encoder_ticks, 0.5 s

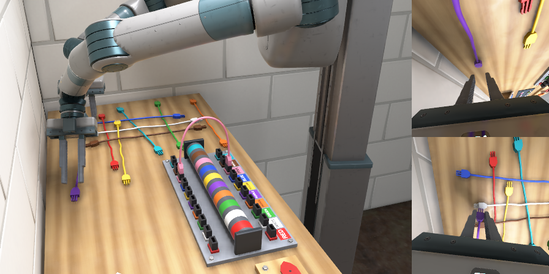R joints 71 30 -95 79 74 -76 -41, 669 -210 58, 1 -6 -100, -100 -6 0, 23. L joints 78 -2 -123 58 81 -94 -21, 645 136 60, -4 65 -76, -100 -6 0, 32. Torso joints 894. Base. Camera 312 1150 710, -2 -89 -46, -100 3 -1
2861,2388,970,2942,2888,1187,1576,23,2936,2030,649,2707,2967,984,1811,32,894,0,0,2048

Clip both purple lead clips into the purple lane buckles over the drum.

2861,2388,970,2942,2888,1187,1576,0,2893,2013,655,2643,2951,1018,1790,32,894,0,0,2048
